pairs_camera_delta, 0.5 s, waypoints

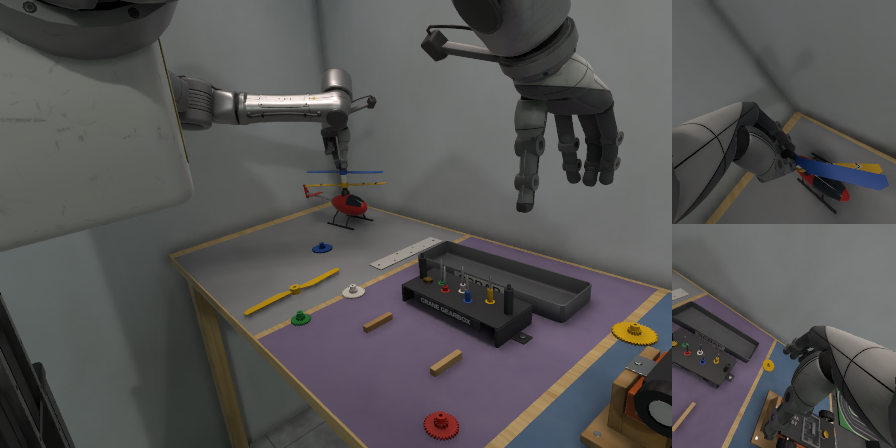R 243 -43 477, 12 93 34, 83 -28 49, 104, tips 9 -10 133, 25 112 135, 7 113 135, -11 113 131. L 18 -168 1186, 13 93 34, 23 30 -92, 10, tips 16 -37 135, 27 -62 136, 7 -63 135, -11 -46 60. Base. Camera 424, -12 -93 -34

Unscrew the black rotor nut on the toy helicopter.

R: position x=+0 y=+0 z=+1 | L: position x=+1 y=+2 z=+0 rotation rx=-5.3 ry=-43.1 rz=-14.8 grip=-10 thumb thumb_x=+0 thumb_y=-6 thumb_z=-2 index index_x=-1 index_y=+3 index_z=-1 middle middle_x=+0 middle_y=+2 middle_z=-1 ring ring_x=+0 ring_y=+0 ring_z=+0 | base forward=+0 left=+0 turn_left=+0.0
